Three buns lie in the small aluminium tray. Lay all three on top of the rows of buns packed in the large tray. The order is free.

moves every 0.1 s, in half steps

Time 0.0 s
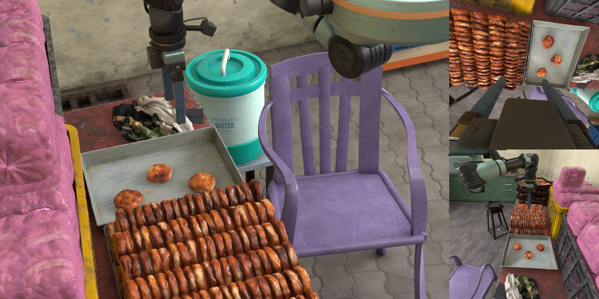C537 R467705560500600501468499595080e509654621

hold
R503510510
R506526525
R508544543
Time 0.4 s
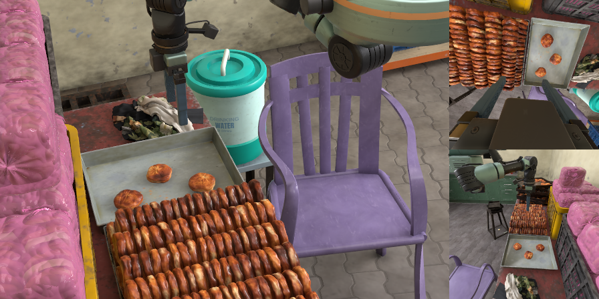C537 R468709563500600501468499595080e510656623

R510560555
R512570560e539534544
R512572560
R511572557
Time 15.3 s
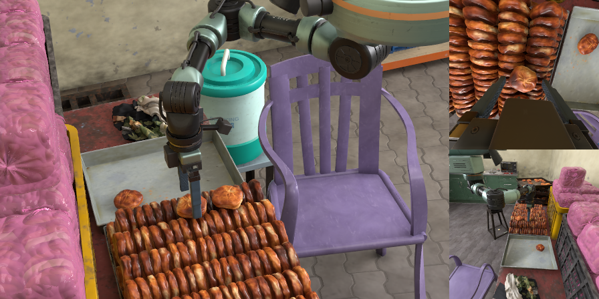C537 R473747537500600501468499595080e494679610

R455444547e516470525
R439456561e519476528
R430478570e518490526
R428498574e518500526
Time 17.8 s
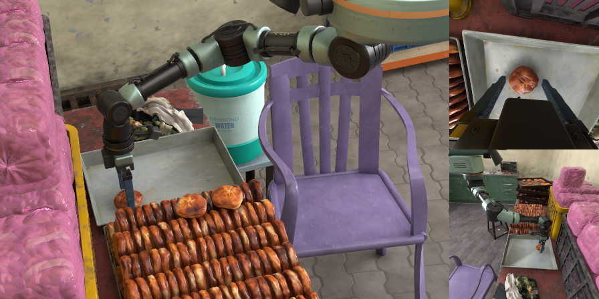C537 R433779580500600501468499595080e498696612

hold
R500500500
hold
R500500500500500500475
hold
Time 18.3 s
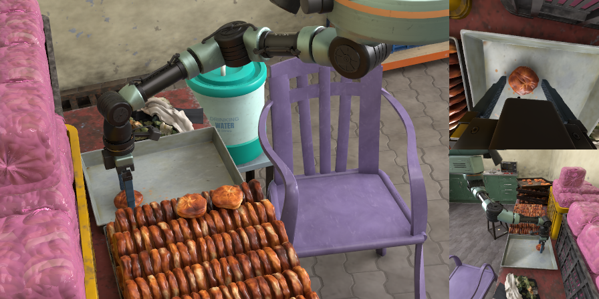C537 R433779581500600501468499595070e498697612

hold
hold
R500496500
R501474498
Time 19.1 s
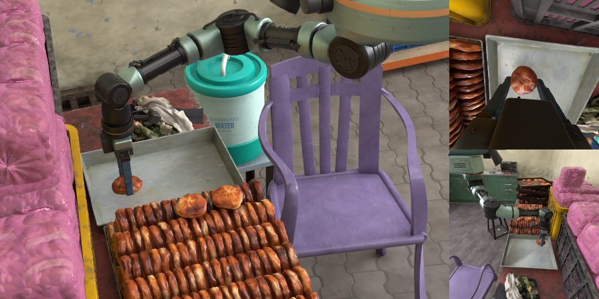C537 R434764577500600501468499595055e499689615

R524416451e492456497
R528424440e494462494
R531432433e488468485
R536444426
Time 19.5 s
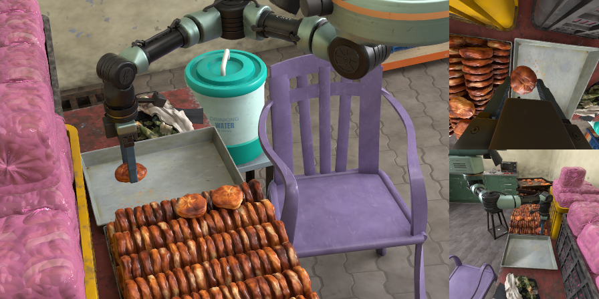C537 R440746564499600501468499595055e497680613

R540452421
R540462414e481476465
R540474413
R541490417
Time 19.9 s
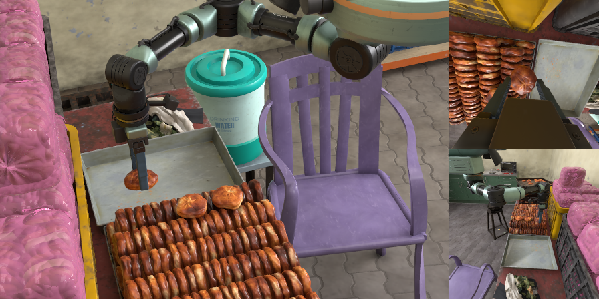C537 R448738545500600501468499595055e493676606

R536504424
R528518442
R519526460e490506475
R512524479e491506488
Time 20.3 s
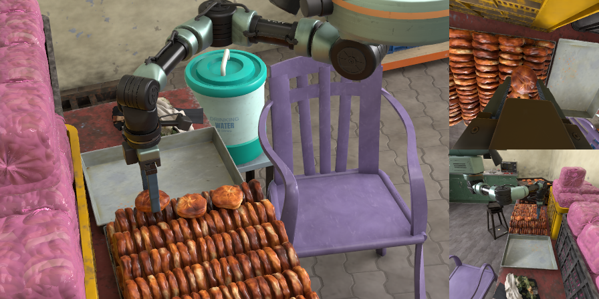C537 R455741532500600501468499595055e489677599

R505514491
R501508496
hold
hold
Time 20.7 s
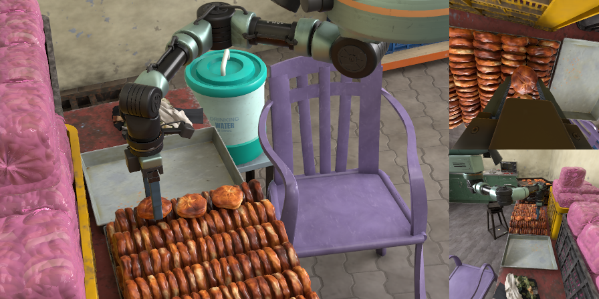C537 R455743531500600501468499595055e489678598

hold
hold
hold
hold
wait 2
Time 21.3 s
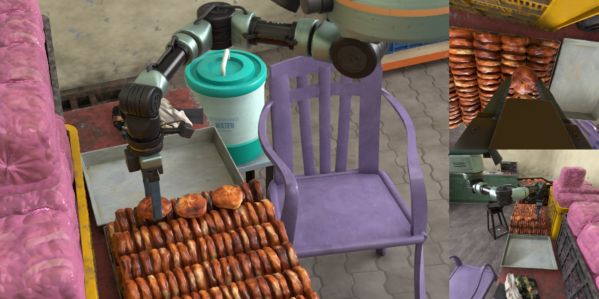C537 R455743531500600501468499595055e489678598

hold
R500516500
R499530502
R500526500
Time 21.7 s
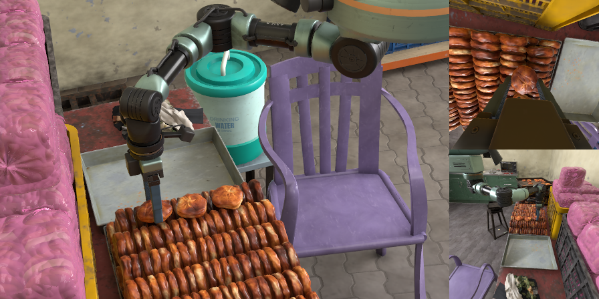C537 R455746531500600501468499595055e489680598

R500516500
R500508500
hold
hold
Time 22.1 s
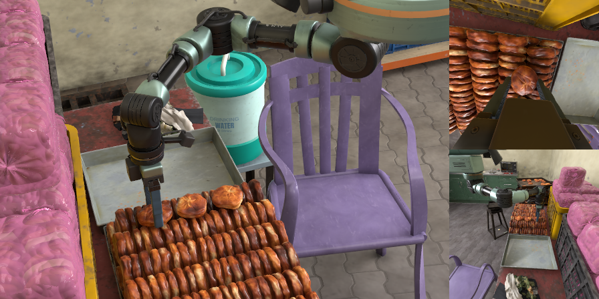C537 R455749531500600501468499595055e489681598

R502500501500500500525
hold
R500500500
hold
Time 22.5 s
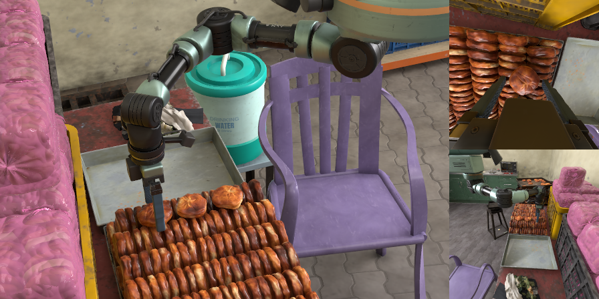C537 R455749531500600501468499595080e489681598

R500496500
R500478500
R502456501
R511436504e504464508
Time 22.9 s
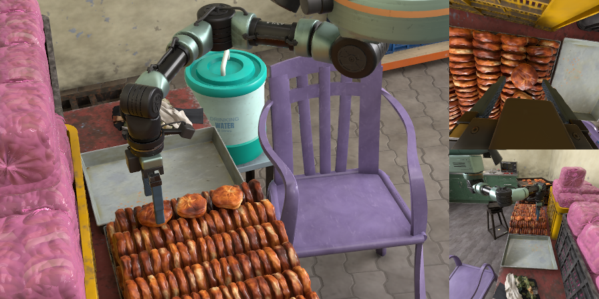C537 R456742531500600501468499595080e489679598

R524426509e508454514
R545434516
R562448523
R566460524
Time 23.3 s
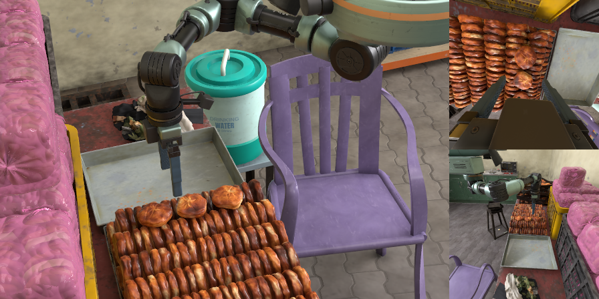C537 R467728535499600501468499595080e492671604

R562470523
R549478518
R534484512
R517492506
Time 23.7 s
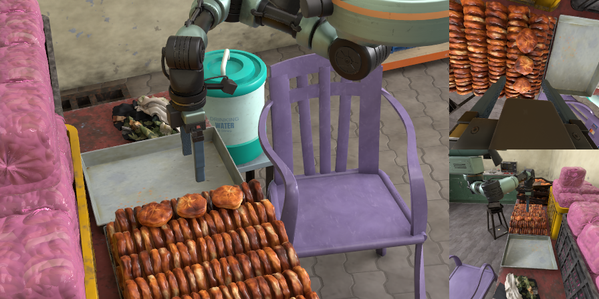C537 R476724538499600501468499595080e496669610

hold
hold
hold
hold
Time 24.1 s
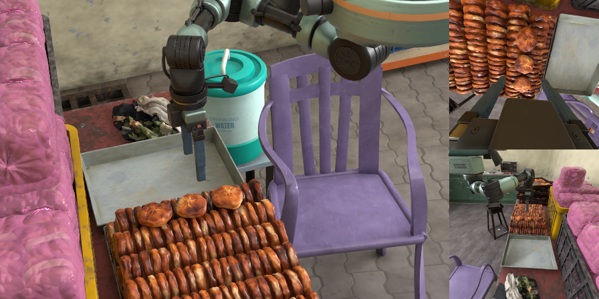C537 R476724538500600501468499595080e496669610

hold
hold
hold
hold
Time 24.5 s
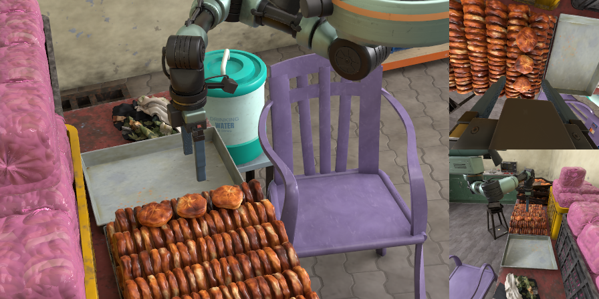C537 R476724538500600501468499595080e496669610

hold
hold
hold
hold
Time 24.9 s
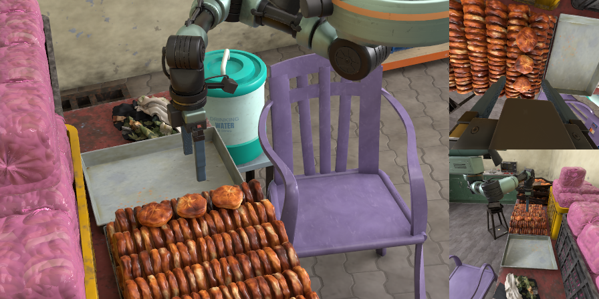C537 R476724538500600501468499595080e496669610

done
